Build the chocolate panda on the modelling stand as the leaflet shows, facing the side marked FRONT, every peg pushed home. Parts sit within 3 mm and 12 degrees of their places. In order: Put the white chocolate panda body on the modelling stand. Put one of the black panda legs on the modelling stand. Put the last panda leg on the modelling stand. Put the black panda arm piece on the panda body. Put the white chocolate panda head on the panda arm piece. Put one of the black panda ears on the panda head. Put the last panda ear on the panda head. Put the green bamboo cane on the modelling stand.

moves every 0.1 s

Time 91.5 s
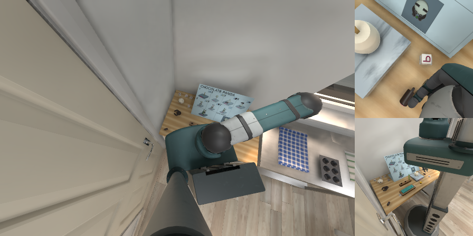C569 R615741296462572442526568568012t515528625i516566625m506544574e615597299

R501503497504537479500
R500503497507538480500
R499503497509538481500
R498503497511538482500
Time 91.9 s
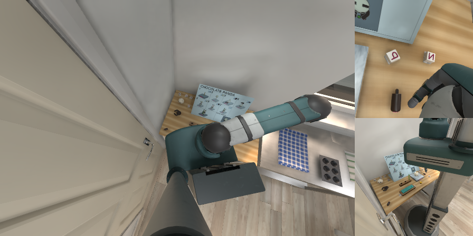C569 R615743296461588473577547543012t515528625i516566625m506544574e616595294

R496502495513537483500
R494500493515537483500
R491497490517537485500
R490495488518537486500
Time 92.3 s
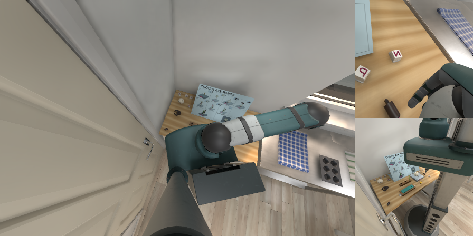C569 R614743295476597506597524506012t515528625i516566625m506544574e618600289

R487493485520537487500
R485494484520535488500
R488506489519528490500
R492517496515520493500
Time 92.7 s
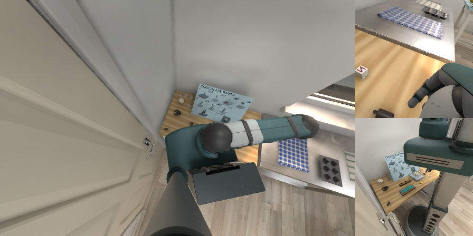C569 R610741290509590543589512456012t515528625i516566625m506544574e620614283

R495514499509510496500
hold
hold
R500500499500500500500
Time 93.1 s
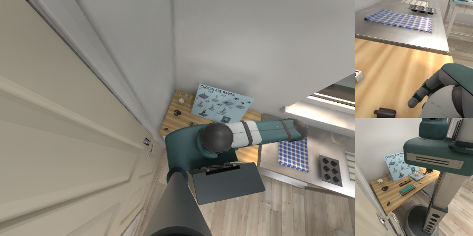C569 R609744290517586548585512449012t515528625i516566625m506544574e619621282

R501502501
R505507507500498500500
R509512513500496500500
R508513513500495500500
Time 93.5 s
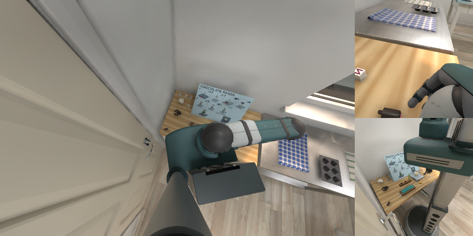C569 R611747293515586549587512452012t515528625i516566625m506544574e619623285

R506512511500496500500
R504510508
R503508505500498500500
R501505503
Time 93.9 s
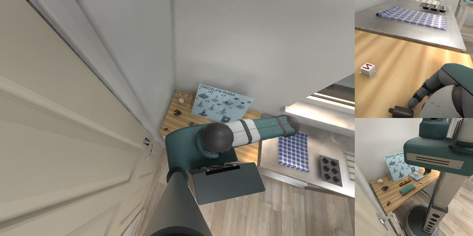C569 R613751297513586550589512455012t515528625i516566625m506544574e618625288

Ri499500500
hold
hold
Rt500506500i500497501
hold
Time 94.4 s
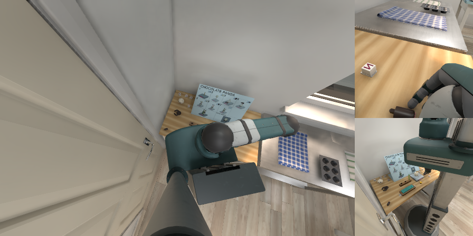C569 R613751297514586550589512456009t516530625i515564626m506544574e618626289

Ri500496500
R499502501t499505500i500493500
Rt500502499i500496499
Rt500506498i501493498m500500499
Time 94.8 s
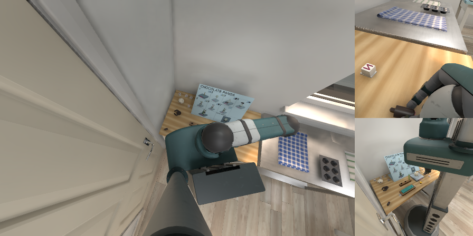C569 R613751297514586550589511456005t515533625i515562626m506544574e618625289

Rt501509497i501491497m500500497
hold
R498500501t501509497m500500497
R498496501m500500497
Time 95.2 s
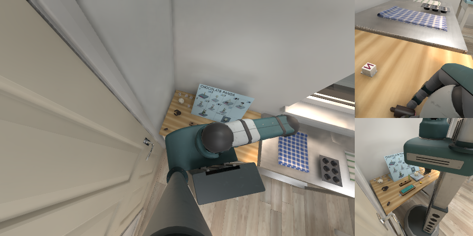C569 R613751297513586550589512456004t516534624i515561626m507544571e617625289

R499492500m500500497
R500489500t500506499i501493498m500500497
R494484500500499500500t500504499i501495498m500500497
R484478501499497499500
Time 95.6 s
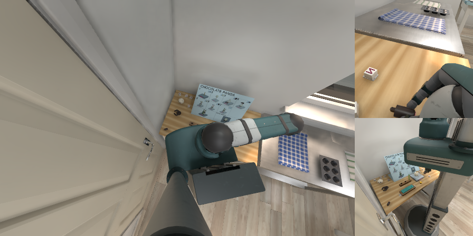C569 R611745297513586549589512457005t516533624i515561625m507544567e618621289

R471478502499495497500i501495499m500500499
R456484503499492495500t500506499m500500501
R448491503499491496500i501494499m500500501
R446497503500491498500t500507498i501493498m499500500
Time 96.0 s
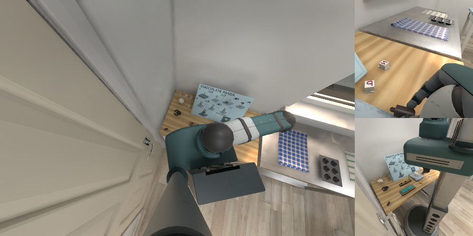C569 R592739298511587549594506467005t516533625i516562626m507544567e616626294

R452498506501491501500t500508498i501492498m500500498
R462496512502490504500i501491497
R476500514502491504500i501492498m500500497
R488511510501495503500t500505499i500495499m500500499
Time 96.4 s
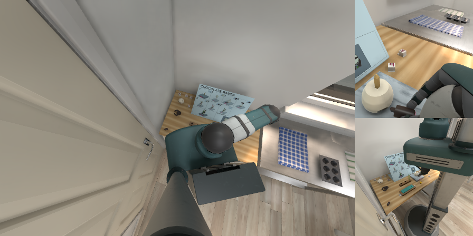C569 R578739302502586551597511479004t515534625i516561626m506544565e610634306

R496514506501497502500m500500501
R499508502m500500502
Rm500500503
R500500500500500500500
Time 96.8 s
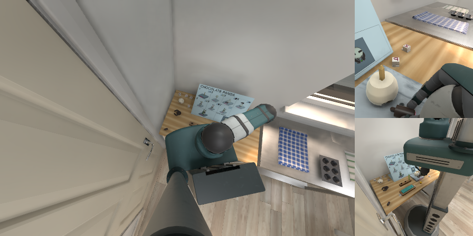C569 R577742303500586551597512480004t515534625i515562626m507544567e608636308

hold
hold
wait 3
R500505499505504498500
R500509498509508497500
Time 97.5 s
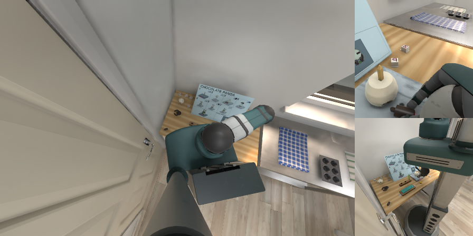C569 R577744303504583555597511477004t515534625i515562626m507544568e607638308

R500509498507506497500
R500507499503503498500
R500505499505504499500
R499504499508507498500
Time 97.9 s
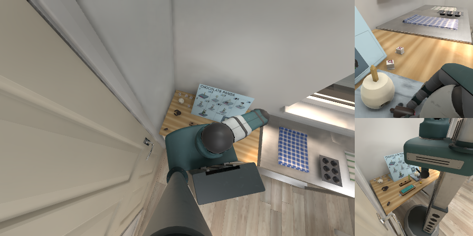C569 R578745303511578562595510471005t516533625i515561626m507544568e605645306

R498505499511508497500
R498504499511507497500
R499504499506504498500
R499503500t500506498i501495498
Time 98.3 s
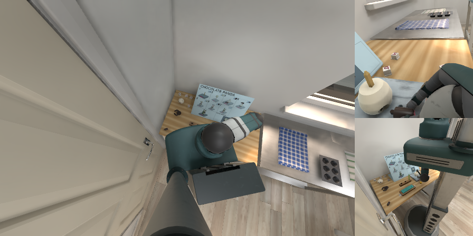C569 R578745303520569570593509464005t516533625i516560626m507544568e602652304

Rt500507498m500500499
R500502500500500501500
R500502501t500508497i501494498
R501501503500499500500t500509497i501493498m500500498
R503500505499497499500t500509497m500500497
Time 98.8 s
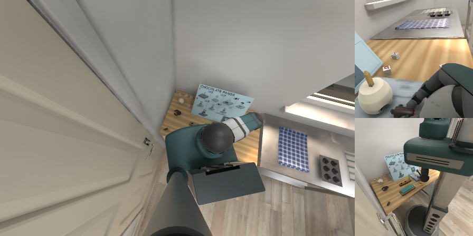C569 R578745303519569570593510465004t516533624i516561625m507544567e602653304

R505500507499497500500i500492498
R504500508500497500500t500508498i500493498
R503500506t500506499i500494499
R502501505500498500500t500507498i501493498
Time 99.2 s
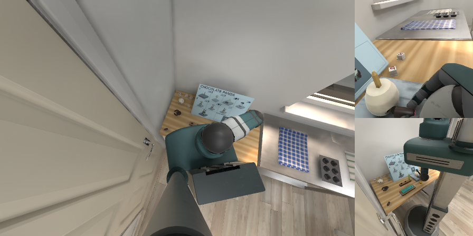C569 R579745306517569570594509468004t515533624i515561625m507544564e602651307

R502501504t500506499i501496499m500500501
R502501504t500505499m500500502
R502500504500499500500t500506498m500500503
R502500503i500495499
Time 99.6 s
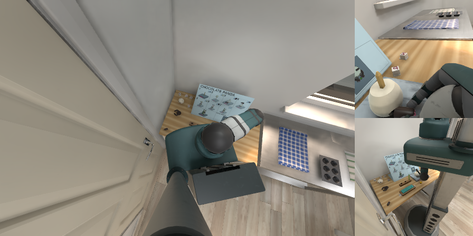C569 R580745307516569570595509470005t515533625i516561626m507544566e602649308

R501501502
Rt500505499i500495499
hold
Rt500506499i501494499
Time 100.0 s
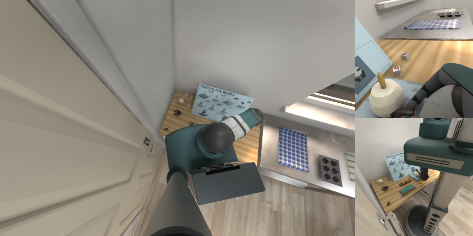C569 R580745308516569571595509470005t515533624i515561626m507544567e602649309

Rt500508498i501493498m500500499
R500501502500499500500i501492498
R500501503t500509497i501491497m500500498
R499501504500498500500m500500497
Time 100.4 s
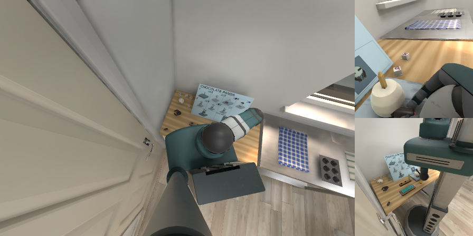C569 R580745308515569571595509471004t515534624i515561626m507544566e601649309

R499502505
Rm500501498
hold
R500501501
hold
Rt501507498i501494498
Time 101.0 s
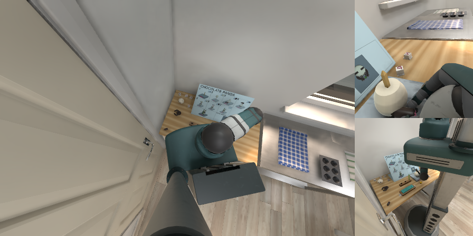C569 R580745309514569571596509473004t515534624i515561625m507545563e601649310

Rt500502500i500498500
Rt500499500i500501500
Rt500497500i500503500
hold
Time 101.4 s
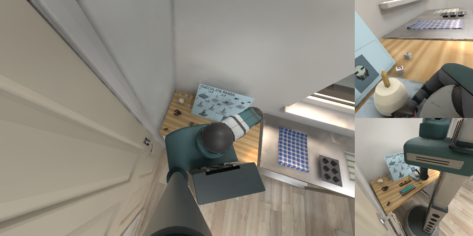C569 R580745309514569571596509473007t515531625i516561625m507545563e601649310

hold
hold
hold
R500500500
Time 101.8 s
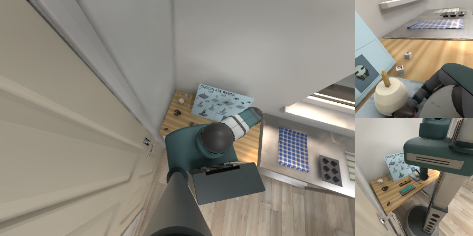C569 R580746309514569571596509473008t515530624i516562625m507545563e601649310

R499494498i499503501
R498489495500502500500
R496487491500503500500i499500500m500498503
R495488489500504500500i500499500m500499503
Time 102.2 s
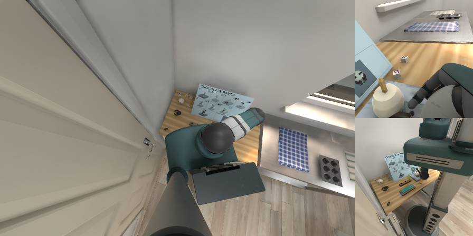C569 R579741306516569570595509470009t515530624i515564626m507544564e602648309

R495489489500504500500m499499507
R495491489500504500500
R497494493500503500500
Rm500500502
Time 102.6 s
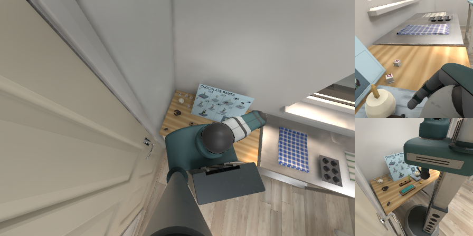C569 R577738302520569569593509465009t515530624i515564626m506544570e604648305

Rm500500502
Rm500500502
R499499502501499501500t500497500i500502500m500500502
R496491515505496503500m500500502
R493481531510492506500m500500502
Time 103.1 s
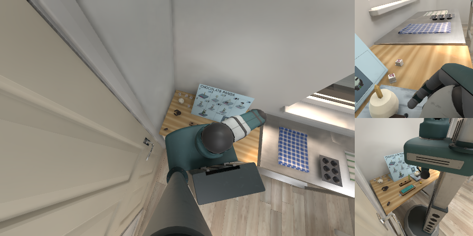C569 R576736305516568572594512468011t515528624i515565626m506543573e603647309

R488477543513488508500
R481476548513487510500m500500501
R474479548511485510500
R468484547509482508500
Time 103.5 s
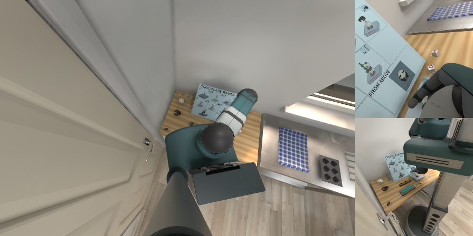C569 R568726325493554584595529490012t515527624i515566626m506543574e588635334

R462491543506479505500
R456498538504477502500
R450506531502474497500
R447513524502471492500
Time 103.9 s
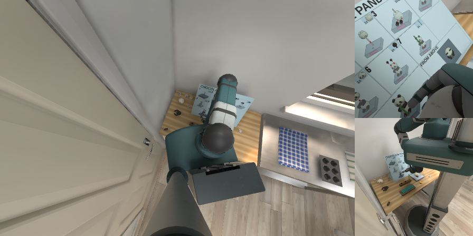C569 R549724341463549579592531524012t515527624i515566626m506543574e561630351

R445518517501469488500
R445521512501469486500
R444521508501468485500
R443520504501468484500
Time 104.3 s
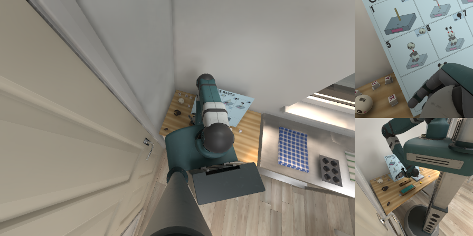C569 R525733346441557557576514564012t515527624i515566626m506543574e534634354

R442517498500467483500
R442513492498466483500
R444505481495466482500
R448499471493466481500
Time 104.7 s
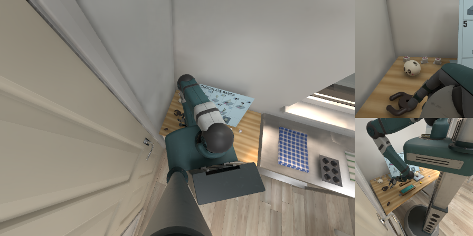C569 R503739343436571529543502590012t515527624i515566626m506543574e507630350

R453497464491466480500
R458499463491468482500
R467507470493475486500
R477515479496483491500
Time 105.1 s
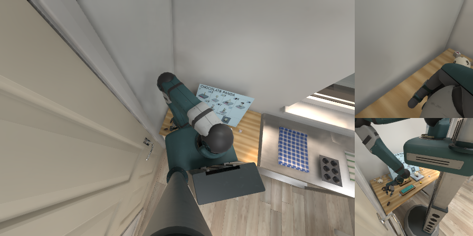C569 R484740327455589490495508600012t515527624i515566626m506543574e485617341

R488512489498491496500
R495504496
hold
hold
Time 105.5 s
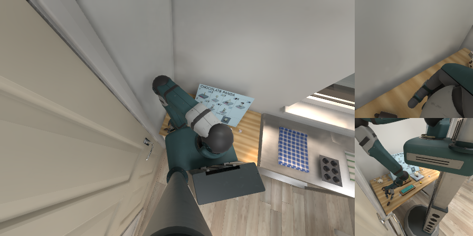C569 R480744324459590485487510599012t515527624i515566626m506543574e480618337

R496508497499504506500
R492517495499508512500
R491517495499507511500
R493514496499504508500
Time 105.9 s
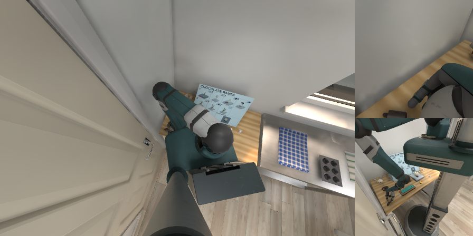C569 R477749322447584488494511599012t515527624i515566626m506543574e479627334

R494511497500501505500
R496508499
R497504500500500501500
hold
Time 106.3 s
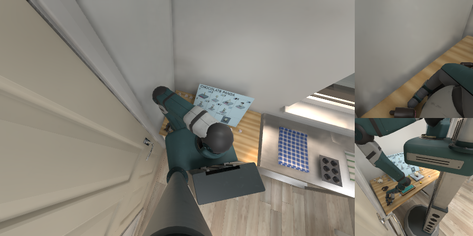C569 R475752322443581488495510599012t515527624i516565625m506543574e478632332

Ri499502500
hold
R500502499t500505500i500496500
Ri500497500
Rt500505500i500496500
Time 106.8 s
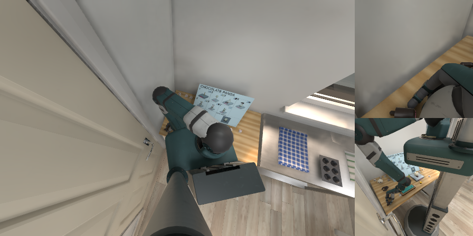C569 R475752322443581489495510599008t515530624i516564625m506543574e478632332

Rt500505500i500495500
Rt500500499i500499500
Rt500504499i500497499m500500499
Rt501507497i501493497m500500497
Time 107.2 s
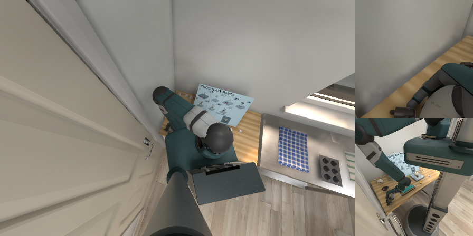C569 R475752322443581489495510599006t515532624i516563626m506543574e478632332

hold
R500501499m500500497
R500497499t500507499m500500497
R500494499m500500497
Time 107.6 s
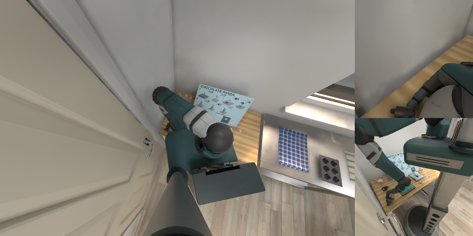C569 R475751322443581488495510599004t516533624i516561625m506544570e478631332

R500490500t500504499i500496499m500500497
R503487500500501501500t500503499i500498500m500500497
R516483501502506504500
R532482502503513507500m500500499
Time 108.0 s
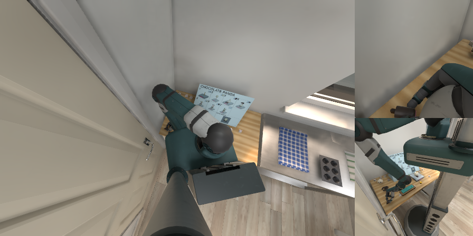C569 R478746322441580491498509600005t516533624i516562625m506544567e480629334

R548488503504520510500i500496499m500500501
R558495502504526511500
R562495499499529507500t500504499i501495498m500501500
R562492497493531503500t500505499i501494498
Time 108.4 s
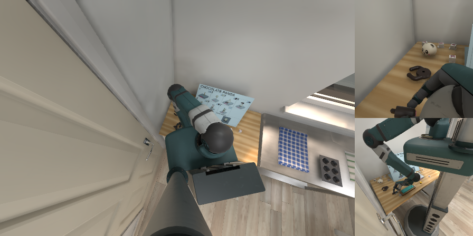C569 R500741323433572516532508594005t516533624i515562625m507544567e500641343

R561489495487533501500i501494498m500501498
R560487492484534500500t500507498i501493498m500500497
R560488489485535500500m500500497
R560490485489536500500
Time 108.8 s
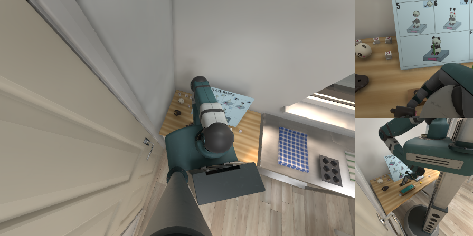C569 R525736320445577532572525564005t516533624i516561625m507545564e535637353

R560494482494537499500
R559497480497537498500
R557499478499537496500
R556501476500535495500
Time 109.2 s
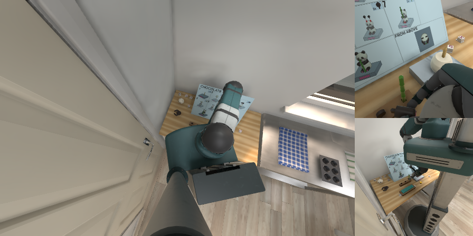C569 R551735313469580552595526516005t516533624i516561625m507545564e579637340

R555503476501531493500
R555505477501528491500
R550508479500522492500
R542510483499516494500
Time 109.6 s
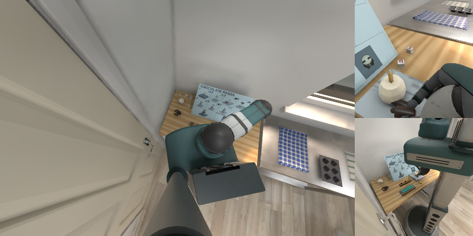C569 R572736306498581559596517480005t516533624i516561625m507545564e606636312

R530513487498510495500
R519515491499506497500
R510510495t499505499i501495499m500500499
R503503498500501499500t499503500i500497500m500500501
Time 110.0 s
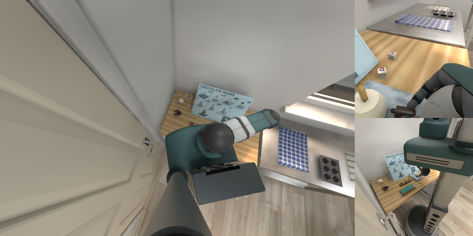C569 R584742301511581557593511466005t515533624i516561625m507545563e611637301

Rt499502500m500500502
Rm500500503
Rt500504499i501495499m500500503
R500505499504503498500
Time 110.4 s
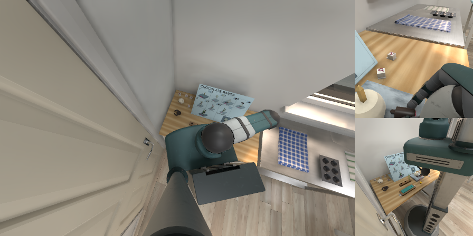C569 R585742301512581557593510466005t515533625i515562625m507544566e611638301

R499510498507506496500
R498509498505504497500
R498506499503502499500
R499504500505504498500
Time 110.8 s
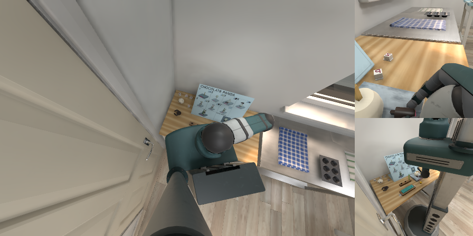C569 R584745300519576562592509461005t515533625i516561625m507544567e608645299

R499504499509506496500
R498504499510507495500
R498503499510506495500
R499503500507504497500t501506499m500499501
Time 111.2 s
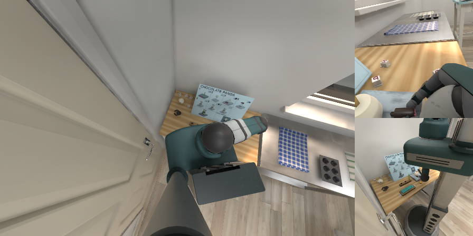C569 R584746300529565570589509454005t515532625i516561625m507544567e605652298

hold
Rt501507498i500495499
Rm500500499
Rt500508497i500494498
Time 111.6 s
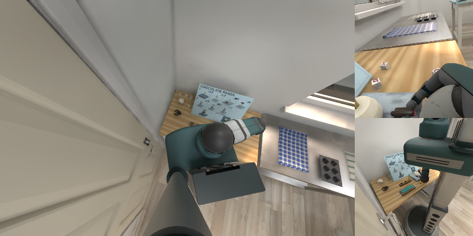C569 R584746300531563571588509453004t515533625i516561625m507543568e604654297

R501501503500499500500t501509498i501493498m500501498
R503501506501498499500m500501497
R504501508501497499500t501509498i501493498
R504501508500497500500m500501497
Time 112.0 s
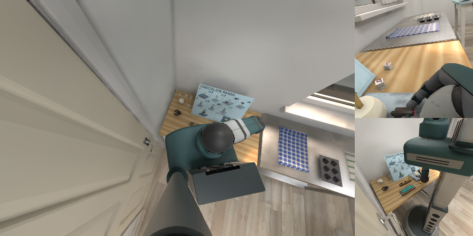C569 R585746302530562572589508456004t515533625i516561625m507545565e604653299

R503500506
R502500505500498501500
R502501504
R502501504500499500500t501506498i500495499m500499501
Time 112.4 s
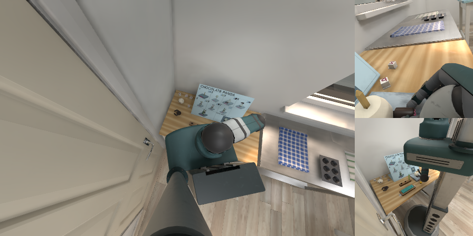C569 R586746304528562573590509458005t515533625i516560625m507545563e604652301

R502501504500499500500t501505498i500496499m500499502
R502501504500499500500t501506498
Rt501508498i501495499
R501501502t501509498i501494498
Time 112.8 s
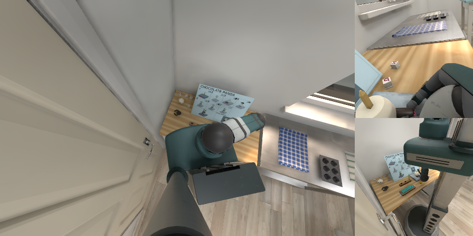C569 R587746305527562574591509459005t515532624i516560625m507544565e603651303

Rm500500499
Ri501493498
hold
R500500502499499500500m500501499
